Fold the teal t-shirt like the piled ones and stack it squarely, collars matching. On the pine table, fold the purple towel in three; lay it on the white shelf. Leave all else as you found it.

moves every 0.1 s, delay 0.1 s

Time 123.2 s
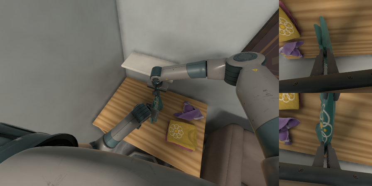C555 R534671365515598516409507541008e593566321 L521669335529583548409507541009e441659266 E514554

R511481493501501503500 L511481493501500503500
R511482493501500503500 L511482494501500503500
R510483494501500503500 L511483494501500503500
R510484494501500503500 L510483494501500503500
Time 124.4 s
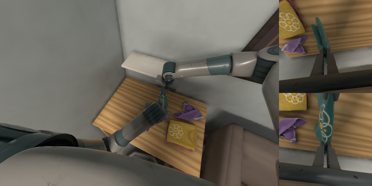C555 R541659362508598519409500542008e605558316 L529658331523583551409500542009e454657271 E514554

hold
L499499499
R498499499 L498499499
hold
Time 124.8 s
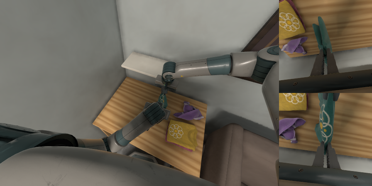C555 R541659362508598519409500542008e605558317 L529658331523583551409500542009e454657271 E514554

hold
hold
hold
L499499499
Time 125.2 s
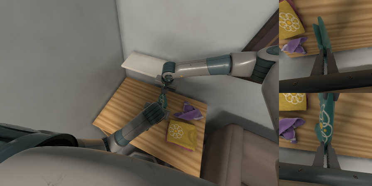C555 R541660362508598519409500542008e605558317 L528658331523583551409500542009e453657271 E514554

hold
hold
hold
hold
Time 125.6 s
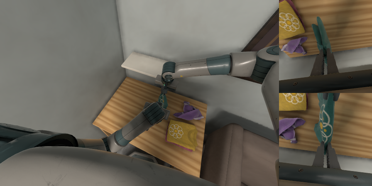C555 R541660362508598519409500542008e605558317 L528658331523583551409500542009e453657271 E514554

hold
hold
hold
hold
